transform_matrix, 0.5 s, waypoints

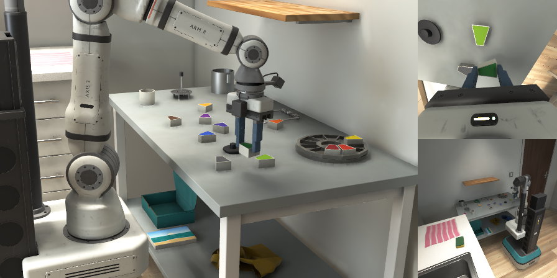R 405 -144 75, -1 0 -100, 31 -95 0, 43. Base. Camera -192 -1280 498, 38 87 -31, 92 -40 1
matrix: 0.950 0.313 -0.007 0.405 0.313 -0.950 -0.002 -0.144 -0.007 0.000 -1.000 0.075; gripper: 0.043
base: 0.000 0.000 0.000

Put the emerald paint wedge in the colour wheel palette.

matrix: 0.493 0.870 0.003 0.506 0.870 -0.493 0.007 -0.109 0.008 -0.001 -1.000 0.075; gripper: 0.037
